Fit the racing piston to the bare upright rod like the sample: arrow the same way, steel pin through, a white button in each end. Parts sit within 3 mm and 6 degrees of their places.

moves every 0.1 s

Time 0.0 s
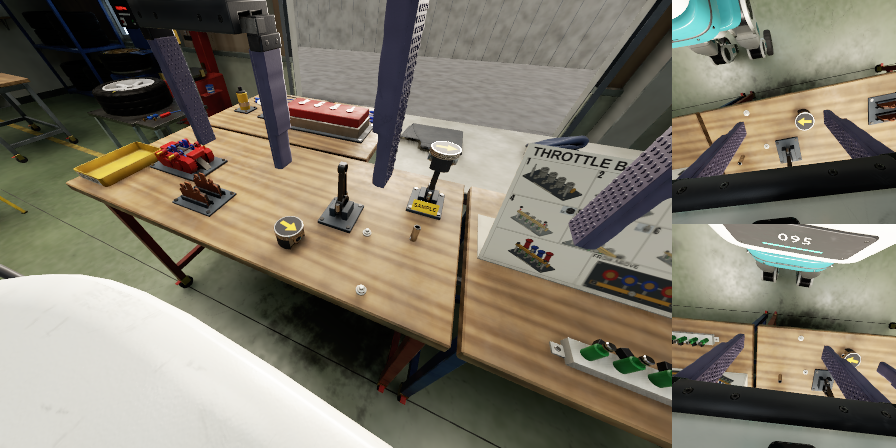C546 R526530282500600500412500547128e582478233 L469540321500600500412500547128e401489294 E528546

hold
E493498
E477494
E465490
E468491
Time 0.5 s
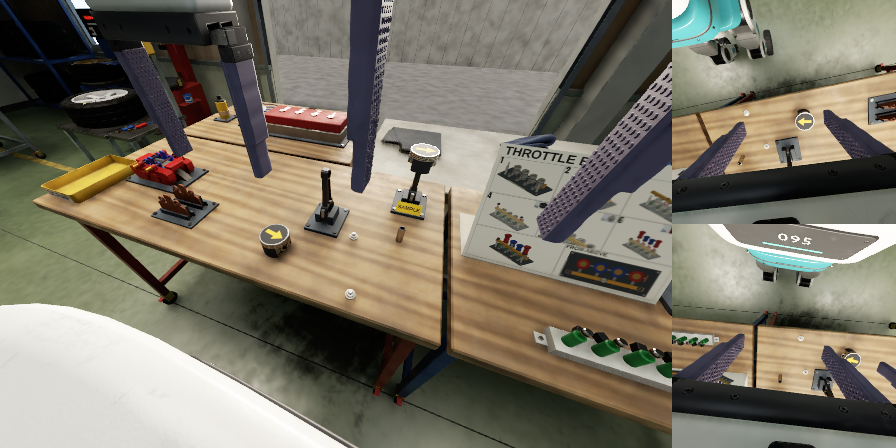C544 R521531284500600500408500539128e581479241 L460541318500600500408500539128e395490284 E522544

hold
hold
hold
hold
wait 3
B500500504
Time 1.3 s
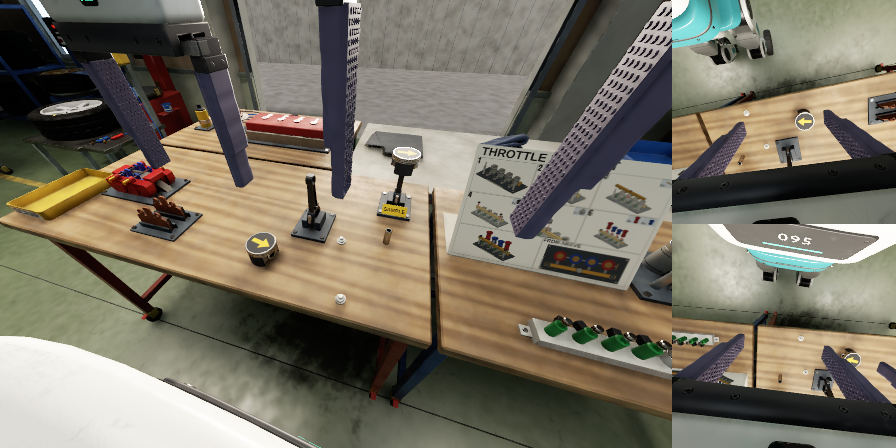C544 R519531284500600500406500534128e581479245 L456541315500600500406500534128e393490279 E519544

B500500512
B500500522
L499500500 B500500533
R499500500 B500500543
B500500552
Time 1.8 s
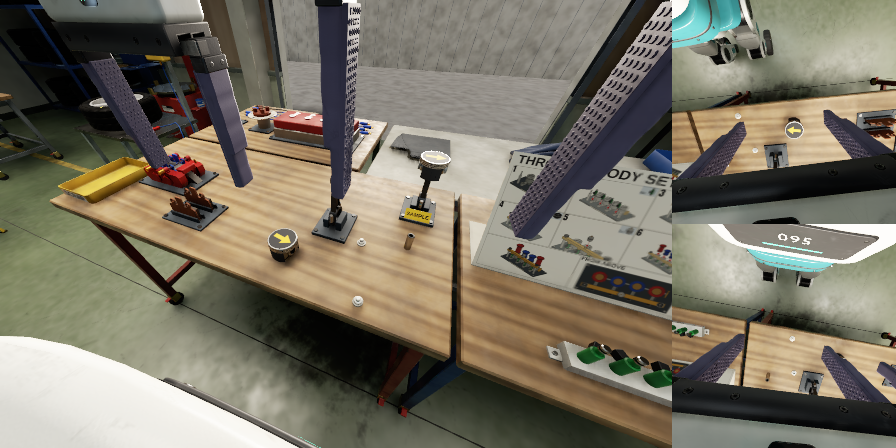C544 R519531284500600500406500534128e581479243 L456541315500600500406500534128e394490281 E519544

L499500500 B500500560
B500500566
L499500499 B500500571
B500500575
R499500500 B500500577
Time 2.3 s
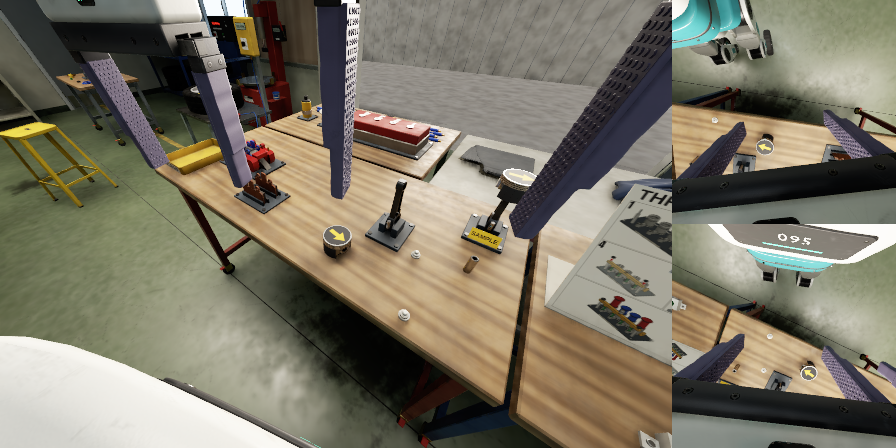C544 R518531284500600500406500534128e582479242 L456541315500600500406500534128e394490281 E519544

B500500577
B500500576
B500500574
B500500570
B500500565
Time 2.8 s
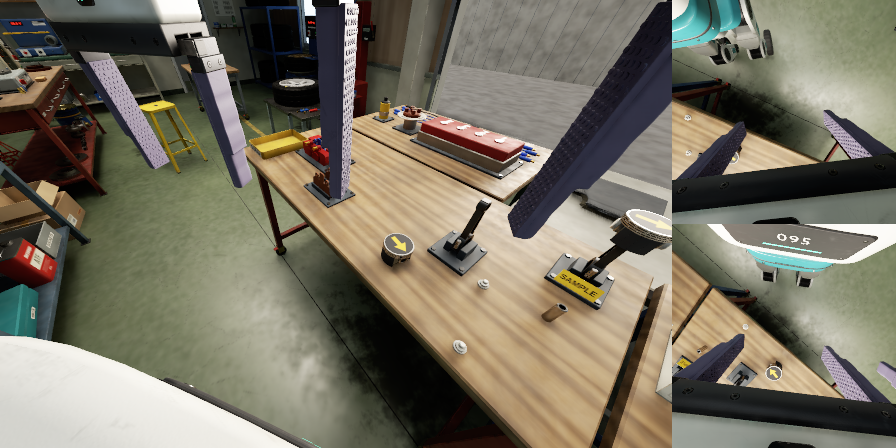C544 R518531284500600500406500534128e581479243 L456541315500600500406500534128e394490281 E519544

B500500558
R501500500 B500500550
L501500500 B500500541
B500500532
B500500522
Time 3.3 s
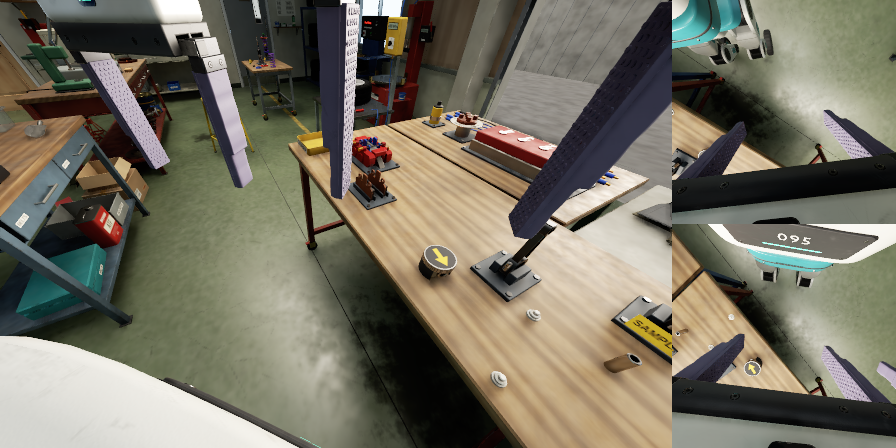C544 R518531285500600500406500534128e581479244 L456541315500600500406500534128e393490279 E519544

B500500511
R501500500 L501500501 B504500502
B515500499
B530500499
B544500500
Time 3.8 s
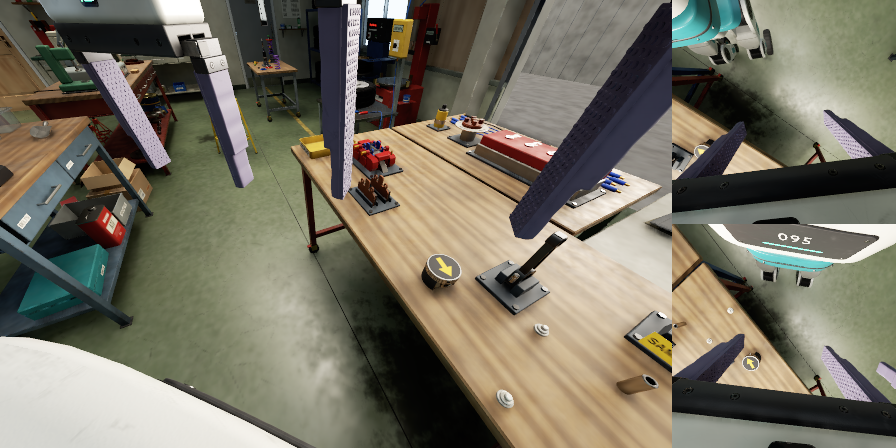C543 R519531285500600501406500534128e580479243 L456541316500600501406500534128e392490277 E519543

B553500500
B557500500
B557500500
B553500500
B544500500
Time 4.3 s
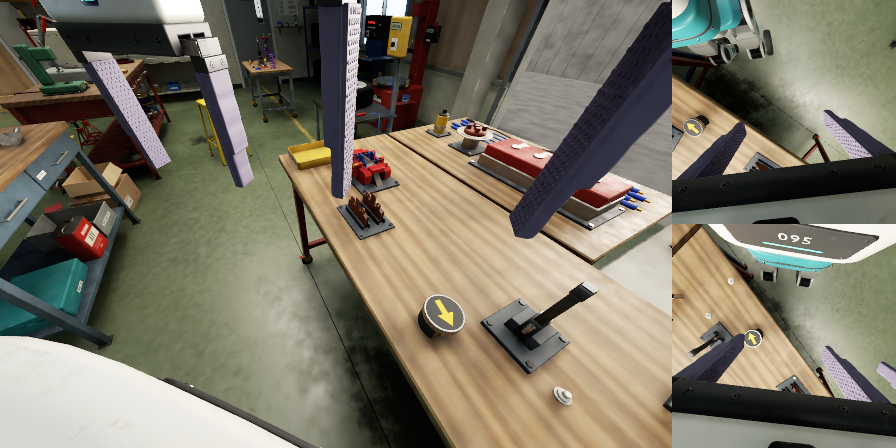C544 R519531284500600500406500534128e580479242 L456541315500600500406500534128e392490276 E519544

B532500500
B517500500
B504500498
B499500490
B499500477
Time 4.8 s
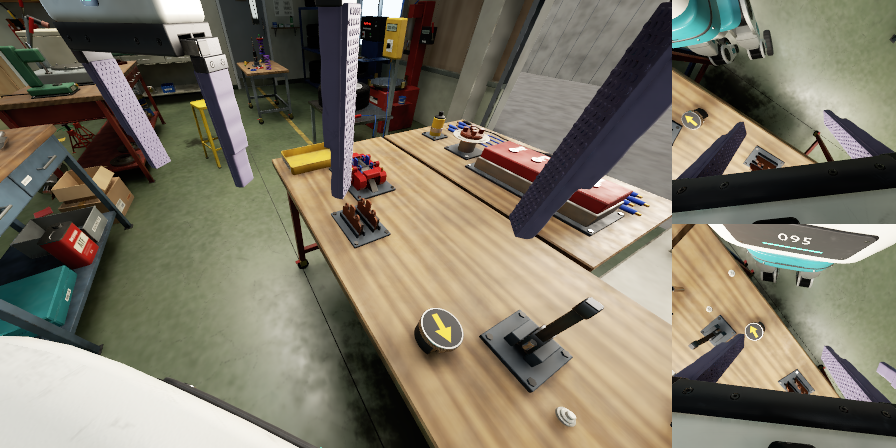C544 R519531285500600500406500534128e581479246 L456541316500600500406500534128e393490278 E519544

L502500501 B500500464
R502501501 B500500454
B500500444
B500500436
L501500500 B501500431
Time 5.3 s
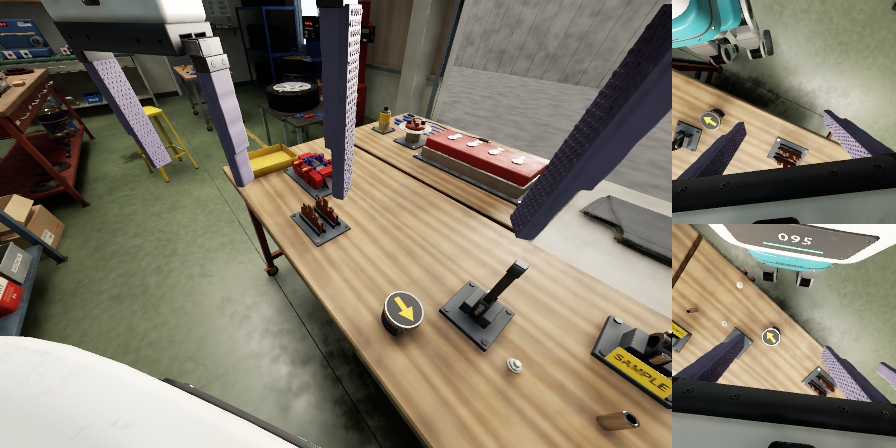C544 R519531284500600500406500534128e580479247 L456541316500600500406500534128e391490276 E519544

R501500500 B501500427
B500500425
B500500426
B500500430
B500500435
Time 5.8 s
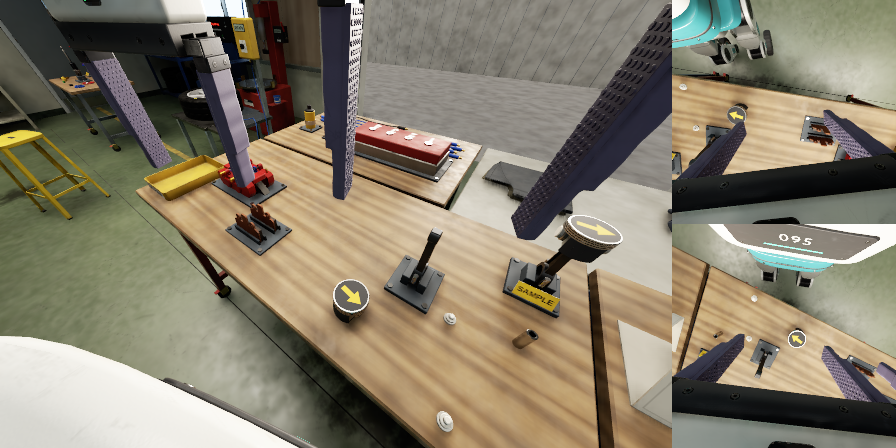C544 R519531284500600500406500534128e580479247 L457541316500600500406500534128e391490276 E519544

B500500442
B500500450
L499500500 B500500461
B500500473
R499500501 B500500485
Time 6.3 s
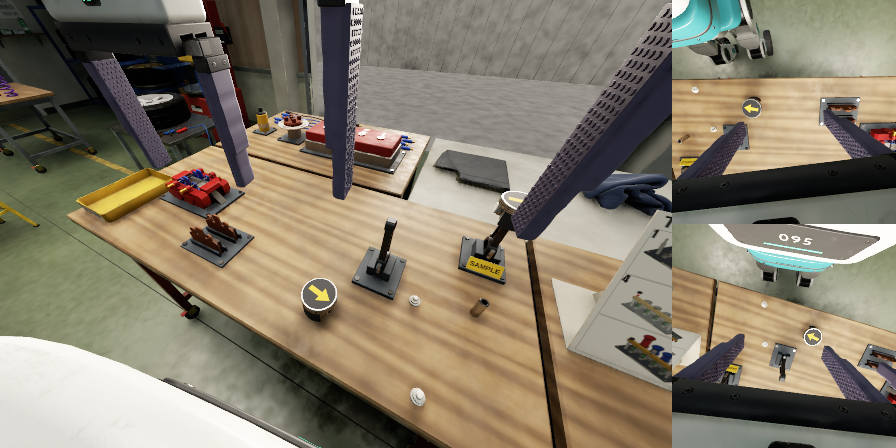C544 R519531284500600500406500534128e581479245 L456541316500600500406500534128e393490278 E519544

L499500499
R499500500 L499500499
L499500500
hold
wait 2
L499500500
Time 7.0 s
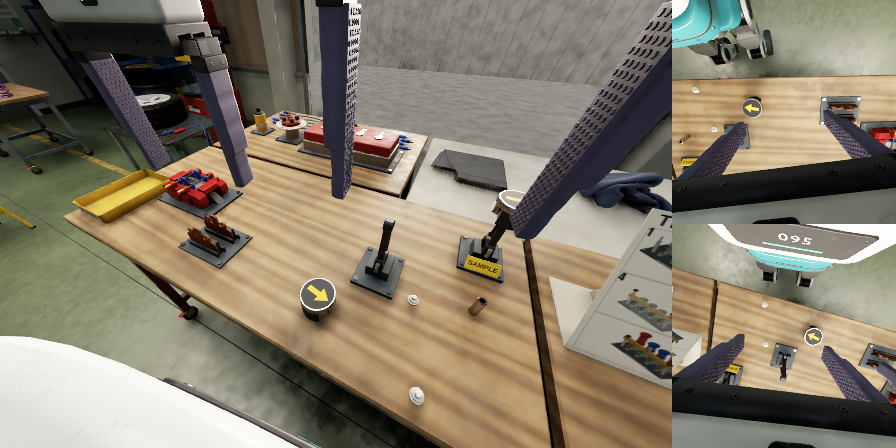C544 R519531284500600500406500534128e581479245 L456541315500600500406500534128e393490279 E519544

L495501501500498500500
L490502503500497499500
L485503505501495498500e489507493
L481505506501494498500e486509490
L477506505500493498500e484513490
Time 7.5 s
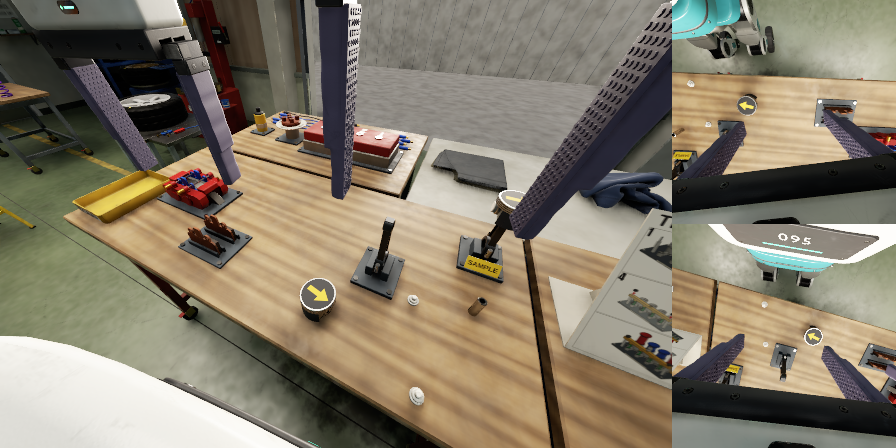C544 R519531284500600500406500534128e581479245 L450543318503600501404502527128e388493276 E519544

L474509505500491497500e481518490
L472513506500491496500e479522489
L472518504499491495500e479526490
L475522503498492495500e480530491
L479526502497493495500e482534494
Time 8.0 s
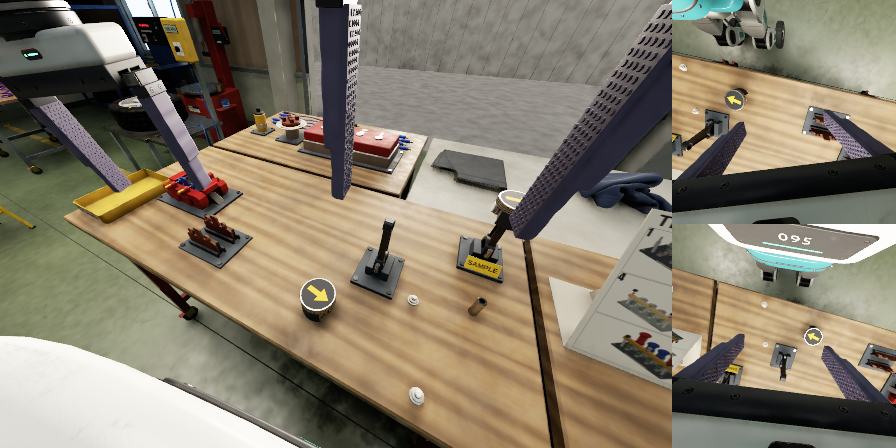C544 R519531284500600500406500534128e581479245 L435551320512599500401511511128e376507271 E519544

L484530501496494495500e484538498
L490533501496496494500e487540501
L498536500496498494500e491543505
L508538499495501495500e496543511
L516537499495503495500e501541516
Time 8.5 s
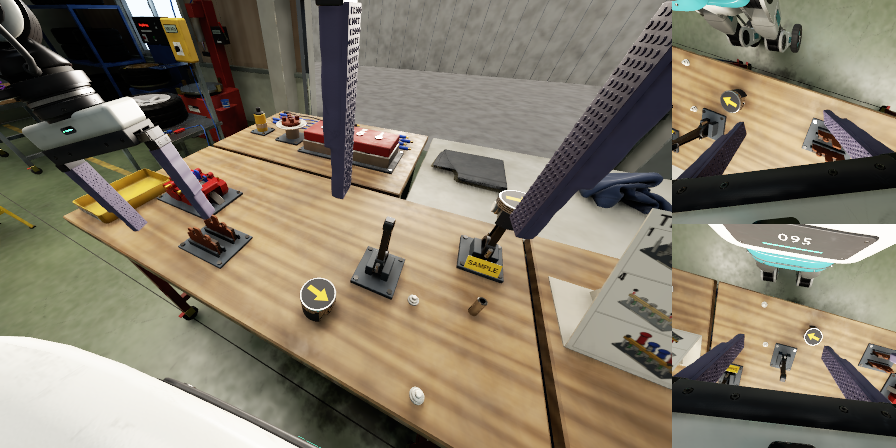C544 R519531284500600500406500534128e581479245 L433570320523597493403524504128e370531273 E519544

Re501500500 L524535498496506496500e506541519
L531533497497509497500e512538525
L539530498499512498500e518535531
L542525497499513499500e523530533
L542519495501514501500e526522533
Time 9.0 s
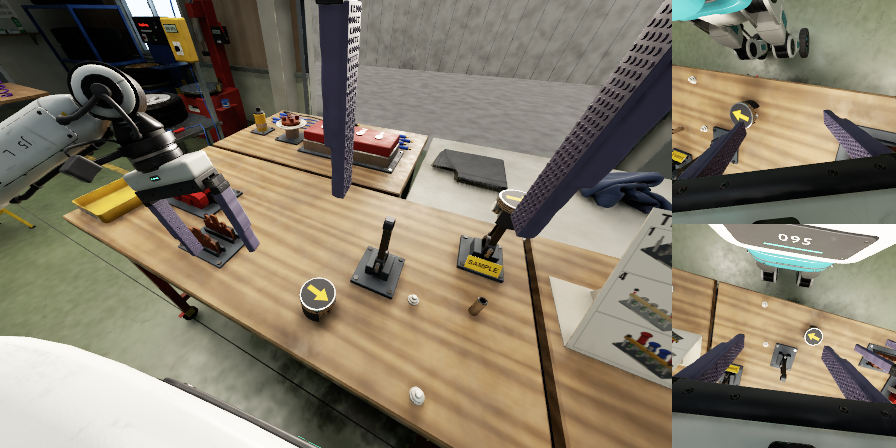C544 R519531284500600500406500534128e581479245 L450587319526595483406529520128e378551287 E519544

L542516494503515502500e529514533
L540513494504515503500e529509531
L537509494505514503500e530504529
L533506494506514504500e530499527
L528505495507514505500e528494524
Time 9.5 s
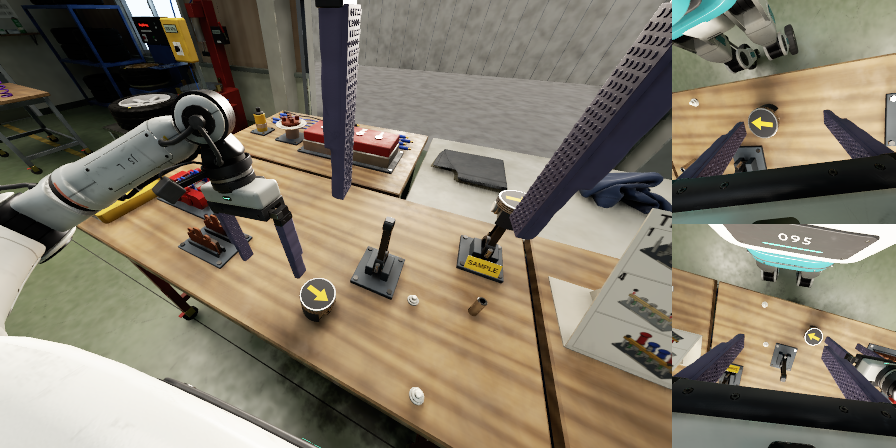C544 R519531284500600500406500534128e581479245 L472593315514598485414520548128e395555305 E519544

L524504496507512505500e528491521
L520502496507511505500e526492518
L516501497506510504500e522491514
L513501498506508504500e518491511
L510501498505506503500e514492508
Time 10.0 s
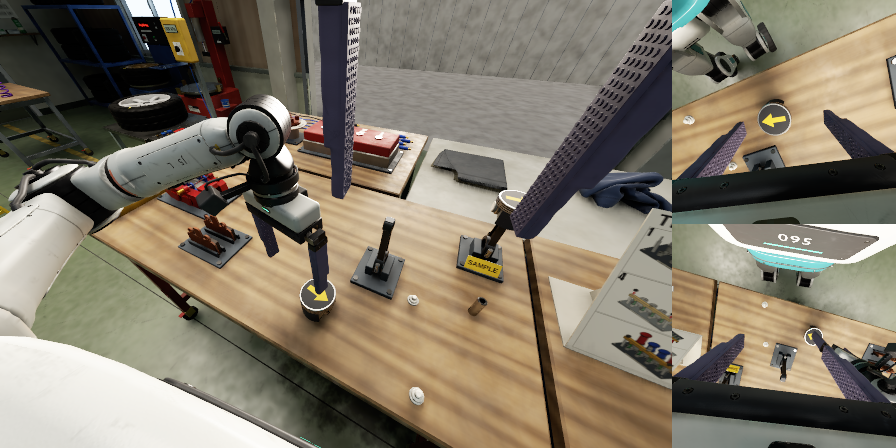C544 R519531284500600500406500534128e581479245 L482595313502600496425504566128e409551314 E519544

L507500499504504502500e511493506
L504500500502503501500
hold
hold
hold
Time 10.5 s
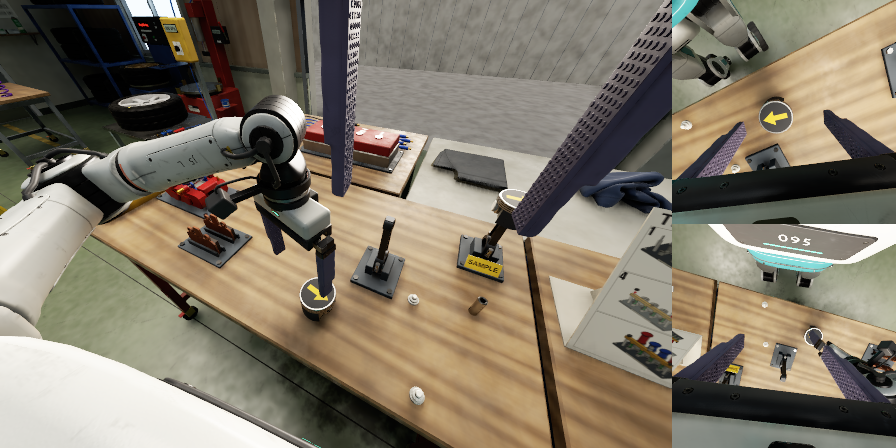C544 R519531284500600500406500534128e581479245 L484594313500600500428500570128e412548316 E519544

L505508499500502500487e503497501
L510517499500504500500e505497502
L512523499500505500500e507504502
L513525499500505500500e509508503
L511521499500504500500e507510502
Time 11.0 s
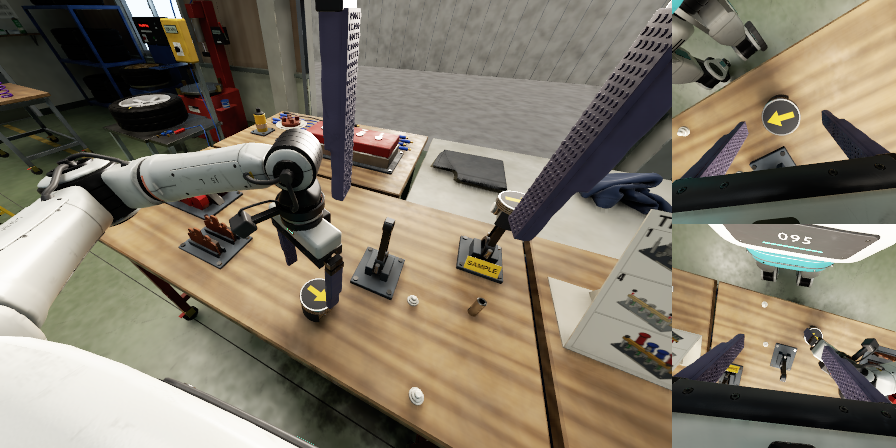C544 R519531284500600500406500534128e581479245 L489604313500600500433500574115e415550317 E519544

L508514500500503500500
L504507500501502499500
hold
L500500500500500500500
hold
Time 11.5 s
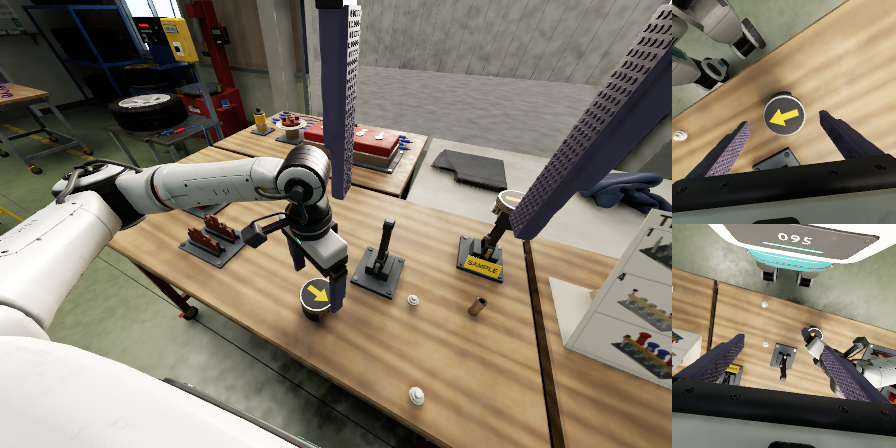C544 R519531284500600500406500534128e581479245 L491608313500600500436500576115e417552317 E519544

hold
L500511500
L500522500
L500524500
L500521501
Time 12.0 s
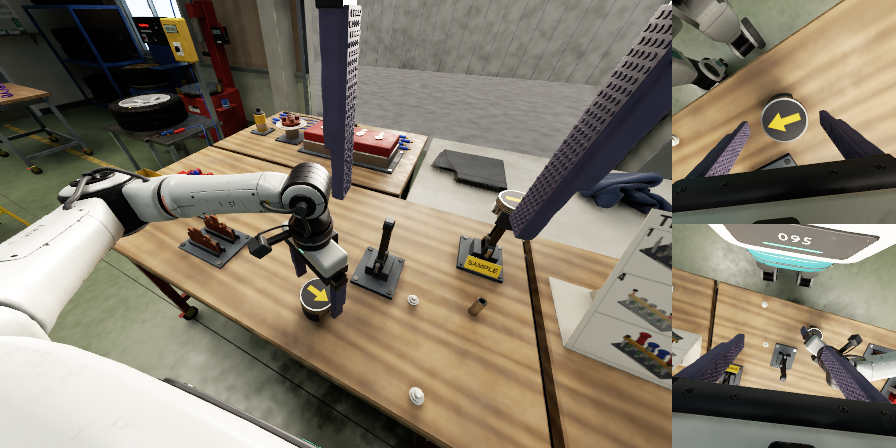C544 R519531284500600500406500534128e581479245 L491615313500600500436500576115e417556316 E519544

L500519500
L500516500
L500510500
hold
hold
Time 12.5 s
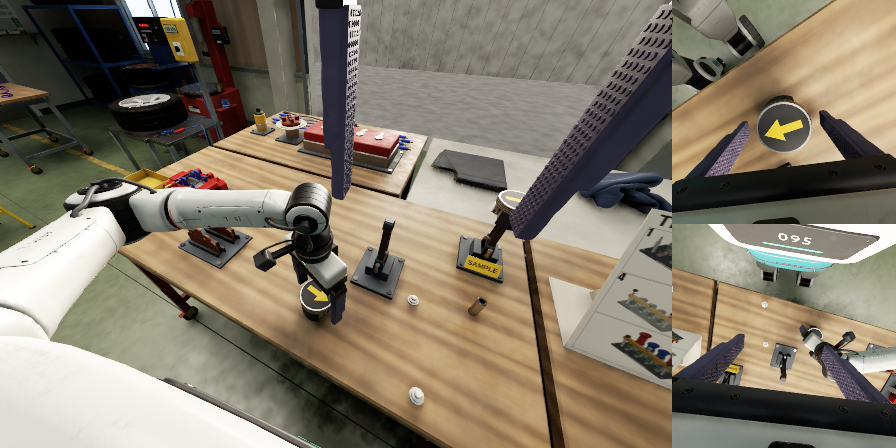C544 R519531284500600500406500534128e581479245 L491622313500600500436500576115e416559315 E519544

hold
L500500500500500500460
L500500500500500500460
L500500500500500500460
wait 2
L500500500500500500460
L500500500500500500460
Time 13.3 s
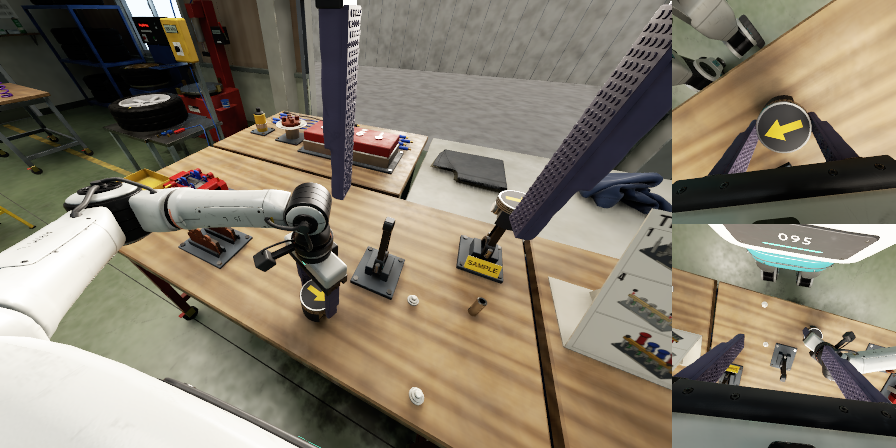C544 R519531284500600500406500534128e581479245 L491622313500600500436500576079e416559315 E519544

L500500500500500500490
L500500500500500500490
L500500500500500500490
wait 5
R509511503500505500460
R518523507500510500460
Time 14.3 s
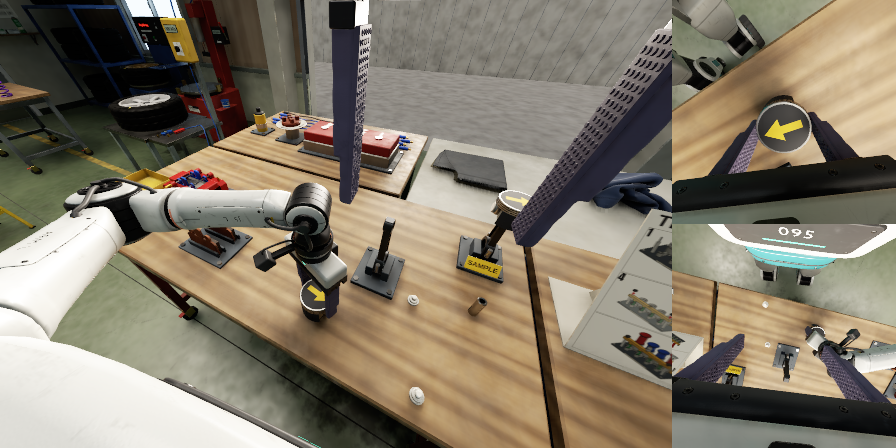C544 R521535285500600500408500539128e582480245 L491622313500600500436500576079e417559315 E519544

R526531510500514500460
R529536511500517500500e522510496 L500497500
R530537511500517500460e522511496 L501484500
R530537512500517500460e521512497 L503467500
R531537512500517500472e519512498 L509455501500499500500
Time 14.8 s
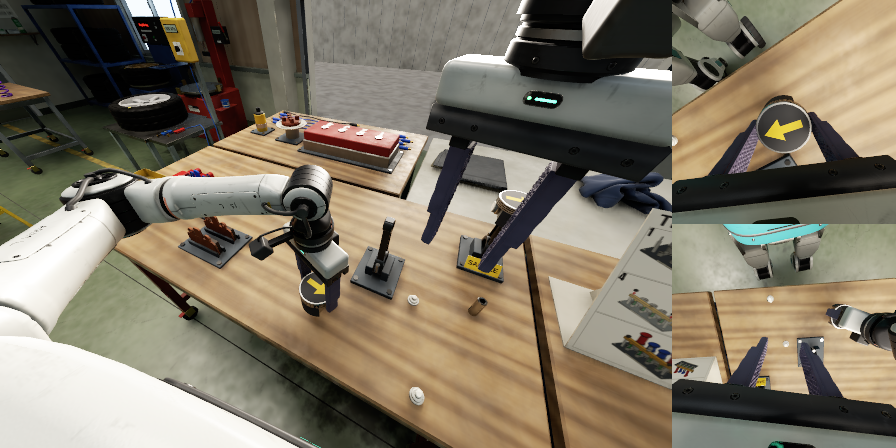C544 R537555291500600500425500566046e594486243 L492613313500600500435500576079e417556316 E519544

R531537511500517500500e518512498 L516450502500497500500
R530538511500517500500 L521450503500496500500e523464511
R530538511501517499500 L522451503500496500500e523452510
R530537511501517499500 L523451504500496500500e522449505
R531537512500517500500 L523452504500496500500e523458502
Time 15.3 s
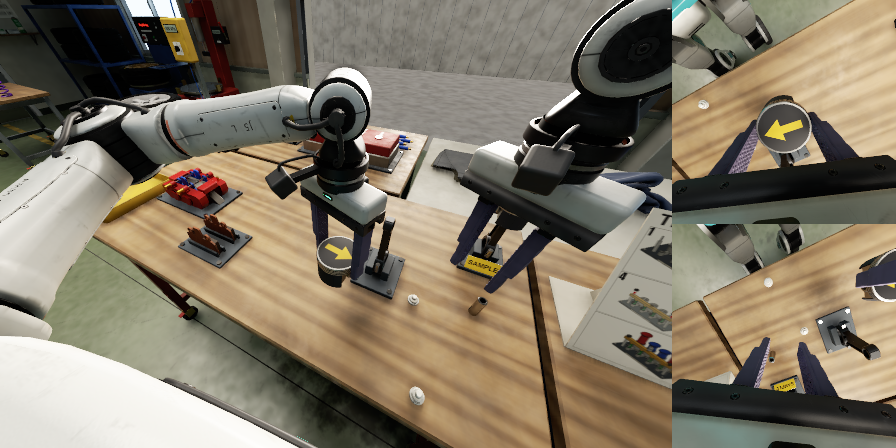C544 R554575297500600500451500587046e603493243 L504585314500600500430500571079e429534321 E519544

R531536512500517500500 L525452507500496499500e524459498
R530537512501517500500 L527455511500496499500e526461496
R530538511501517500500 L531463517500495500500e531467494
R530537512500517500500e513523504 L534473524501495500500e534472493
R530537512500517500500e515530505 L533491532501496500500e533488495
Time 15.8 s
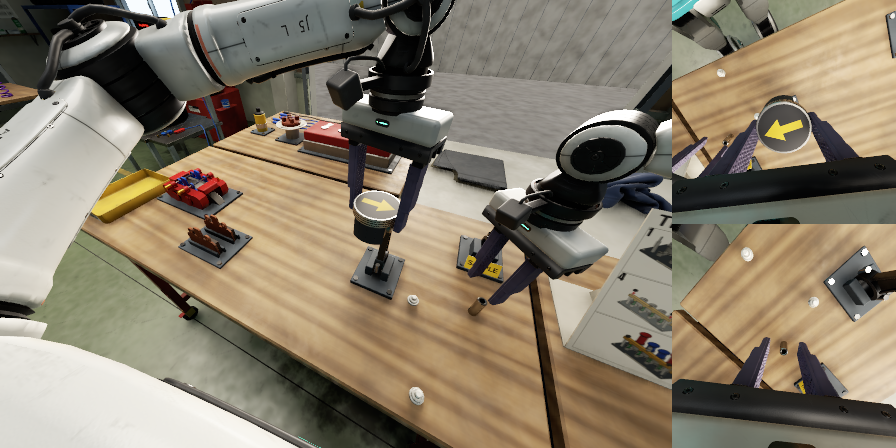C544 R571597304499600499482501598046e610503245 L520566324499600499424500565079e446516318 E519544

R529535511501516499500e516532503 L530507537501497499500e532502498
R523528509501513499500e511525502 L523514532501497499500
R516520506500509500500 L516511523
R508509503500505500500 L508505512501499500500
R502502500 L502502504
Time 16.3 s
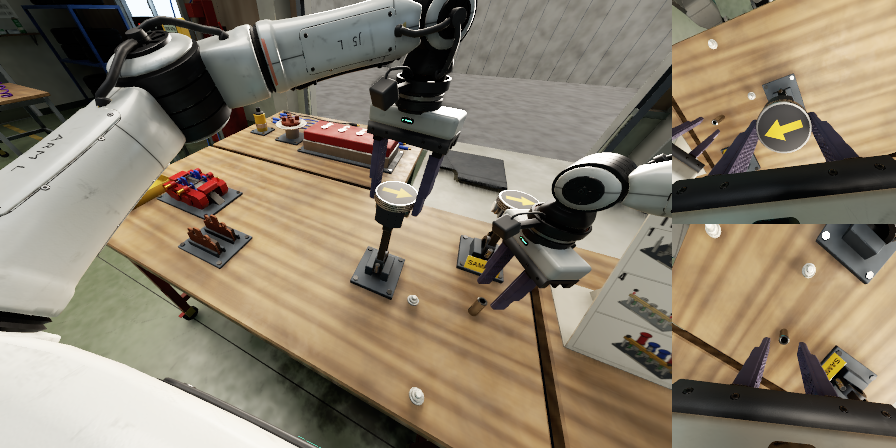C544 R581608307499600499500501600046e615515246 L530571336500600500422500562079e459518317 E519544

hold
hold
hold
hold
R499512500 L500506500
R499523500e502515505 L500513500
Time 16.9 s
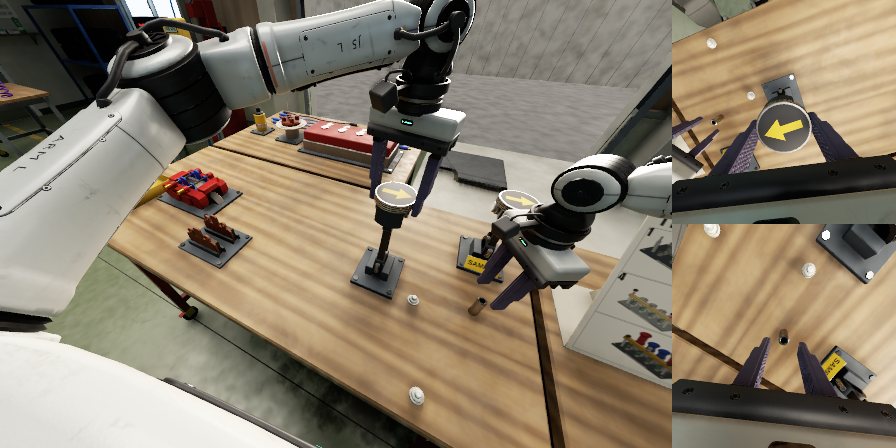C544 R581610307500600500500500600046e615515247 L530572336500600500422500562079e459518317 E519544

R500524500e504519504 L500517501
R500519501e503515503 L500517500
R500511500 L500517499
L500515500
L499512500
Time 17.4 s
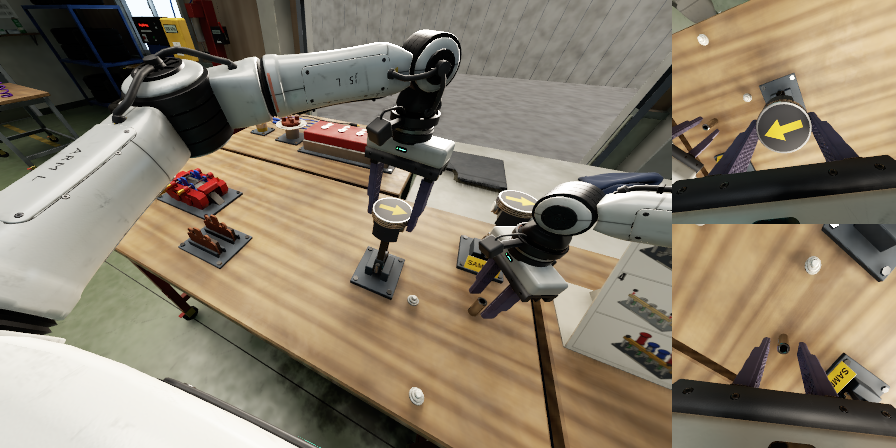C544 R581619307500600500500500600046e616522248 L530582336500600500422500562079e458523319 E519544

L500508500
hold
L500500500
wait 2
R500500500500500500460 L500500500501500500526
R500500500500500500460
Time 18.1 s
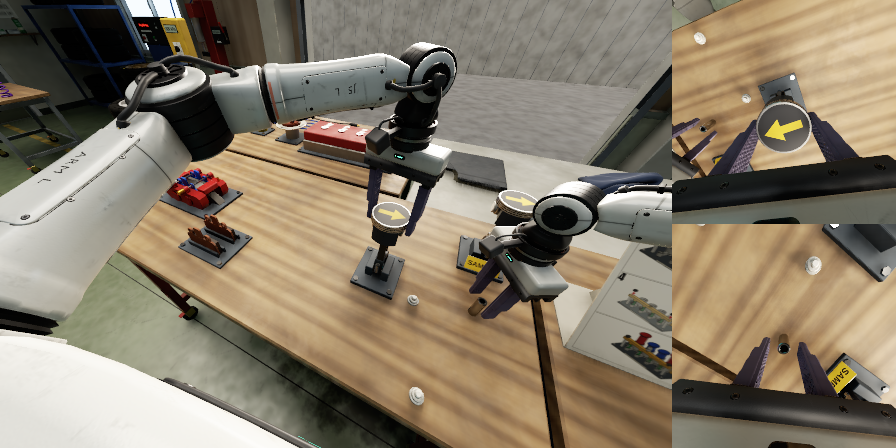C544 R581619307500600500500500600046e616522248 L530585336500600500422500562079e457524319 E519544

R500500500500500500460
hold
hold
R500500500500500500473
hold
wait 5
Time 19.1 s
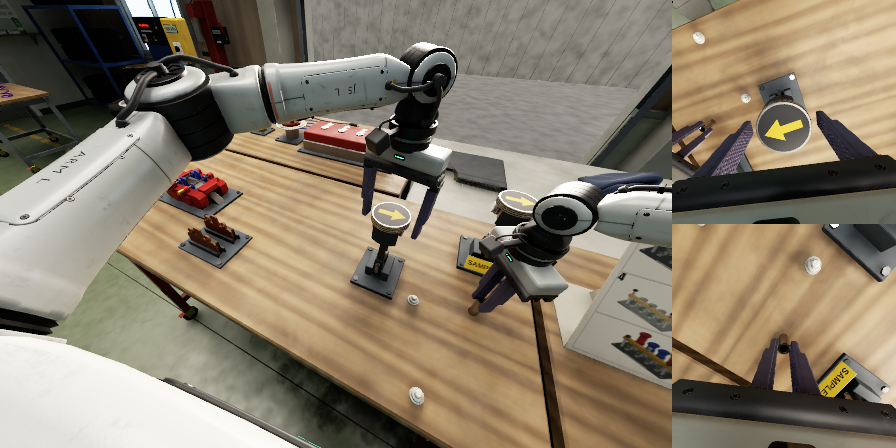C544 R581619307500600500500500600019e616522248 L530585336500600501422499562105e457524319 E519544

R499484500 L500485500
R498470501501501502500 L500469498
R493471503502502508500 L501458491500497500500
R488481505503503514500 L502457483499494500500
R487488507504504517500 L504464471499491500500
